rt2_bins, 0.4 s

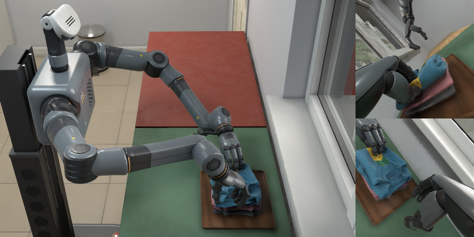R 622 -371 156, -14 -5 -99, 91 38 -15, 45, tips 17 16 123, 26 78 124, 6 77 125, -15 78 121. L 663 -123 66, 21 -58 -79, -14 78 -61, 1, tips 18 -42 122, 25 -60 125, 6 -59 124, -13 -54 121. Base. Camera 507 -1435 1224, -3 81 -58, 100 2 -1

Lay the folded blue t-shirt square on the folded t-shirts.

0 128 128 128 128 128 128 134 128 128 128 128 128 128 128 128 128 128 128 128 128 132 126 128 128 128 255 128 128 128 128 128 128 128 128 128 128 128 128 128 128 128
